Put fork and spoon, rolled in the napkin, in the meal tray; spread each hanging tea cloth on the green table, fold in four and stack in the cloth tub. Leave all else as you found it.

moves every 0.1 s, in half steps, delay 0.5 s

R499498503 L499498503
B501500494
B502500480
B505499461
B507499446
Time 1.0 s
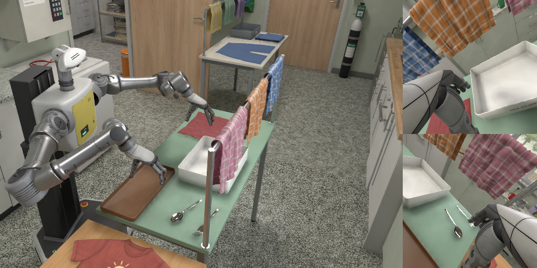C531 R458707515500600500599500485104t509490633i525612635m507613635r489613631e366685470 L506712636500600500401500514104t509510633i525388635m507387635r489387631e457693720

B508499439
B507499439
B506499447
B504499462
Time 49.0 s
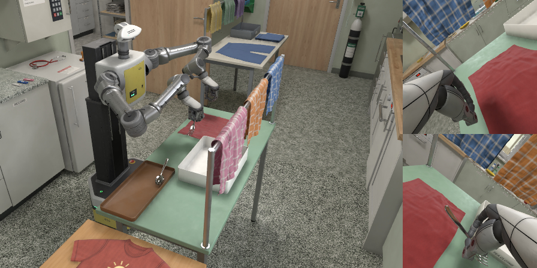C531 R504726664499600500592501461000t518543623i520561624m507549567r489547560e434699606 L527728736500600500408500539000t519456622i520443624m507453573r489456565e510671837

R559512533 L536490533
R559514531 L535490531
R558514530 L535490529
R560516529 L534492527e489492512
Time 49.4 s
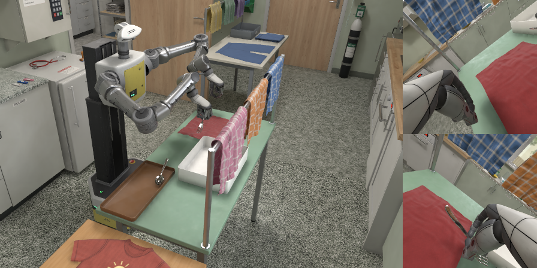C531 R516728673499600500592501461000t518543623i520561624m507549567r489547560e445699615 L534726744500600500408500539000t519456622i519443624m507453573r489456565e505670845

R561516524 L533492525e490492509
R556514522501502497500 L530492520
R545512517 L526494517
R533508512 L518494511
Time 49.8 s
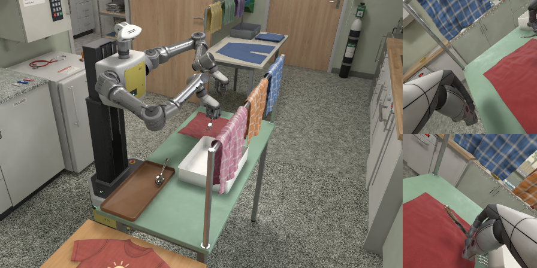C531 R529731680499600500592501461000t518543623i520561624m507549567r489547560e454700624 L542724751500600500408500539000t519456622i519443624m507453573r489456565e501669850

R521506508 L511494509
R509502503 L503496503
hold
hold
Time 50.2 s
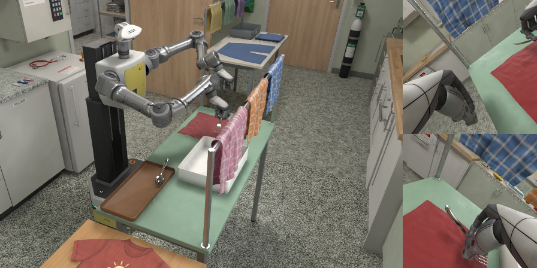C531 R541734685499600500592501461000t518543623i520561624m507549567r489547560e460700632 L549723756500600500408500540000t519456622i519443624m507453573r489456565e499667852

hold
hold
hold
L497496497
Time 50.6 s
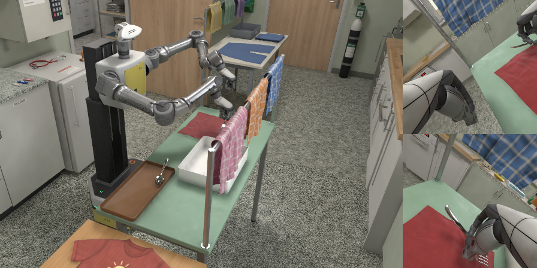C531 R546736687499600500592500460000t518543623i520561624m507549567r489547560e461700635 L552723757500600500408500539000t519456622i519443624m507453573r489456565e498667852

hold
hold
L497498499
hold
hold
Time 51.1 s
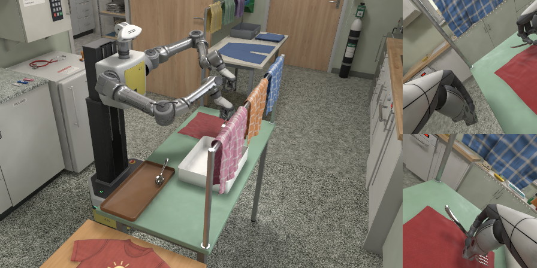C531 R546736687500600500592500460000t518543623i520561624m507549567r489547560e461700635 L552723757500600500408500539000t519456622i519443624m507453573r489456565e498667852

R496500499498500501500
R494506502494498502500
R492512507490498503500
R489516510489498504500
R487522513487498506500e511506522
R487528513484496507500e512508525
R487534513482496508500
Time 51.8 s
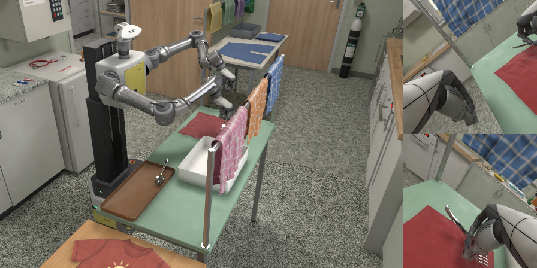C531 R545737687499600498592500461000t518543623i520561624m507549567r489547560e462700635 L552723757500600500408500539000t519456622i519443624m507453573r489456565e498667852

R490532509482498508500e514490525
R494532508484498507500e517480526
R496532506485500507500
R497530503489500504500
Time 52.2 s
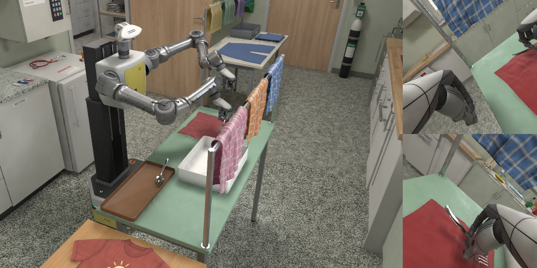C531 R543741689495599489593501463000t518543623i520561624m507549567r489547560e463701639 L552723757500600500408500539000t519456622i519443624m507453573r489456565e498667852

R497526503490500503500
R496520501492500502500
R498512501e506494511
R498504501498500501500
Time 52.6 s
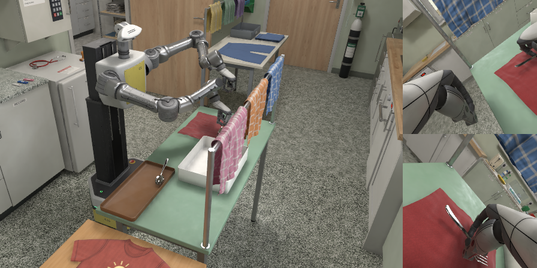C531 R542749690490597477593501464000t518543623i520561624m507549567r489547560e466698643 L552723757500600500408500539000t519456622i519443624m507453573r489456565e499667852

hold
hold
hold
Rt501505498i501495497
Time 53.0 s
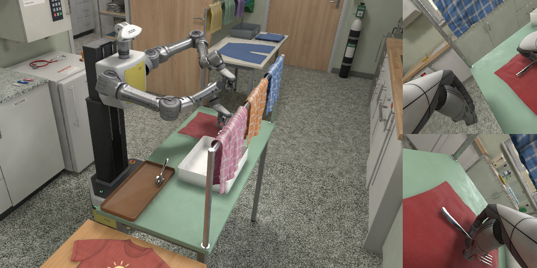C531 R542753690488595472593501464000t518543623i520561624m507549567r489547560e468699646 L552723757500600500408500539000t519456622i519443624m507453573r489456565e499667852

Rt500500501i500499500
Rt500499500i500501500
hold
Rt500499499i500501499
hold
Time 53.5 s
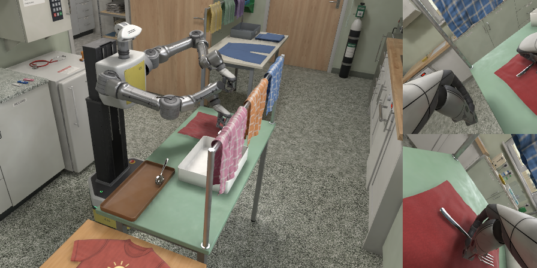C531 R542753691488595471593501464000t518543623i520561624m507549567r489547560e468698647 L552723757500600500408500539000t519456622i519443624m507453573r489456565e499667852

Rt499495500i499505500m500500501r500500501
Rt499491499i499508500m500499505r500498505
Rm500498508r500497507
Ri499503500m500498508r500497507
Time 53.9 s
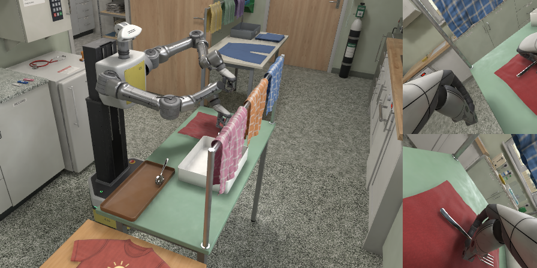C531 R542753691488595471593501464000t518541623i520563624m507549567r489547560e468698647 L552723757500600500408500539000t519456622i519443624m507453573r489456565e499667852

Rt500498500m500499507r500499506
Rm500500505
Rr500500503
hold
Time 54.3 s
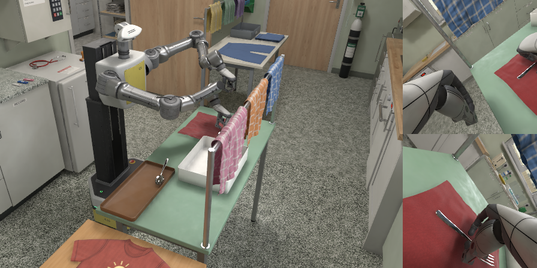C531 R542753691488595472593501464009t517533622i519570623m507548572r489545564e468698647 L552723757500600500408500539000t519456622i519443624m507453573r489456565e499667852

Rm500500501
hold
hold
R497488499
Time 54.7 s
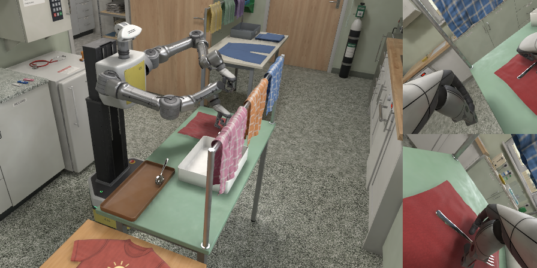C531 R542753691488595472593501464011t517531622i518570624m507547580r489543571e468698647 L552723757500600500408500539000t519456622i519443624m507453573r489456565e499667852

R497476499
R497460499
R495448497502500499500
R489434491513498496500
R479428482524496490500
R466434467528496489500e458498423
R457442459528498489500e451508421
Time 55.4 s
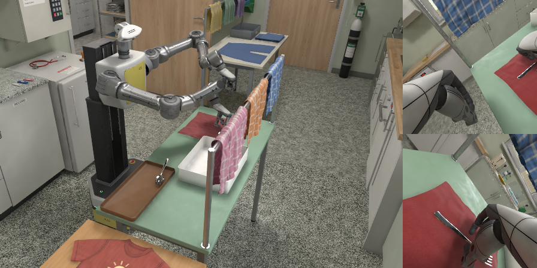C531 R542751691488595471593501464011t517531622i518570624m507547580r489543571e468696646 L552723757500600500408500539000t519456622i519443624m507453573r489456565e499667852

R455454460525498492500
R459466463519498494500
R467478471513498496500
R477486480510500497500
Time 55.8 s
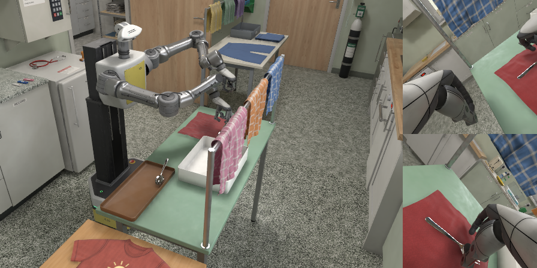C531 R540738689493598482594500465011t517531622i518570624m507547580r489543571e463691636 L552723757500600500408500539000t519456622i519443624m507453573r489456565e499667852

R486494490
hold
R497498499
hold
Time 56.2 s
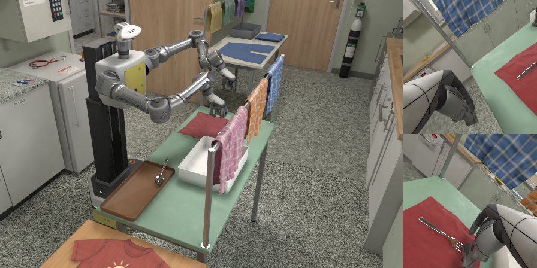C531 R532729681499600497594500467011t517531622i518570624m507547580r489543571e453692622 L552723757500600500408500539000t519456622i519443624m507453573r489456565e498667852

hold
hold
Rt500499501i500501502m500500501
Rt498493507i499511508m499499510r500499505
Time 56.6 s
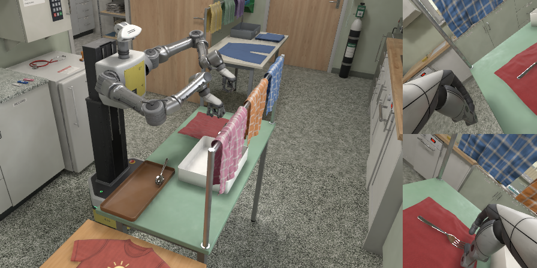C531 R530728680500600500594500467011t517531622i518570624m507547580r489543571e452693620 L552723757500600500408500539000t519456622i519443624m507453573r489456565e498667852

Rt495478512i501525512m498514535r499502528
Rt493465510i504535509m497544551r499523552
Rt494468504i504529503m500558543r499562553
Ri506514500m501547520r501562533
Rt499492499i504506499m502525503r501546509
Rt499496499m501514499r501519499
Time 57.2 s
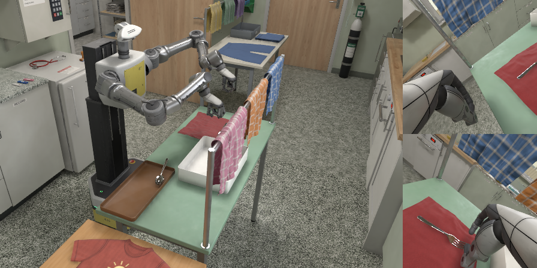C531 R530728680500600500594500467018t516528626i517577629m506546586r489542574e452693621 L552723757500600500408500539000t519456622i519443624m507453573r489456565e498667852

Rm501508500r500509498
hold
B500498500
B500488500
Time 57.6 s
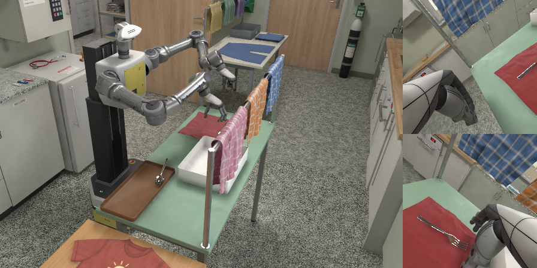C531 R530728680500600500594500467097t509493634i523610635m506602635r488600633e452693621 L552723757500600500408500539000t519456622i519443624m507453573r489456565e498667852

B501471500
B501456499
B501448499
B500447498
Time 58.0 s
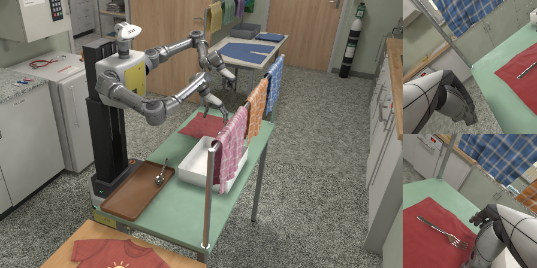C531 R530728680500600500594500467104t509490633i525612635m507612635r489613631e452693620 L552723757500600500408500539000t519456622i519443624m507453573r489456565e498667852

B501453499
B501467499
B500484500
hold
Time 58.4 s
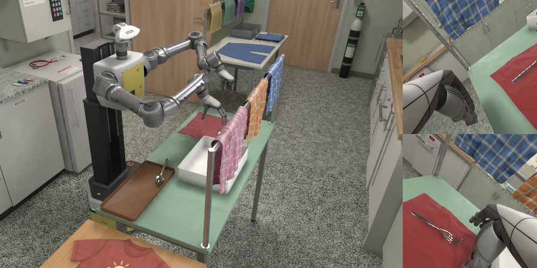C531 R525728668500600500594500467104t509490633i525612635m507612635r489613631e445693605 L547723745500600500408500540000t519456622i519443624m507453573r489456565e493667837

hold
hold
hold
hold
